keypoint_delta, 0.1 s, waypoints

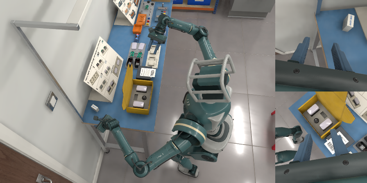R 3 1129 1009, -40 77 -50, -78 0 62, 40. L -372 1366 611, -60 70 39, 54 0 84, 48. Base. Camera 1480, -7 85 52, 100 8 0

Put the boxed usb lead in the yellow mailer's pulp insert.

R500500500499501500499501500 L489491604496500497499499495 B500500500
